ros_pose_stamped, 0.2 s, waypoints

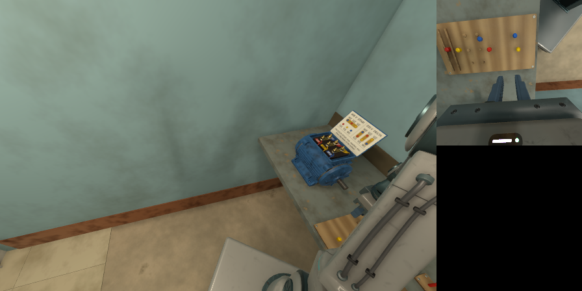R 412 -188 148, 0 0 -100, -60 80 0, 22. Base. Camera -2 181 750, 64 26 -73, 38 -92 0
pose: {position: {x: 0.4120, y: -0.1884, z: 0.1480}, orientation: {x: 0.315, y: -0.949, z: 0.002, w: 0.000}}
gripper: {position: 0.0225}
base: {forward: 0.0000, left: 0.0000, turn_left: 0.000}

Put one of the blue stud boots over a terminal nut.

pose: {position: {x: 0.3725, y: -0.2026, z: 0.1129}, orientation: {x: 0.389, y: -0.921, z: 0.002, w: 0.000}}
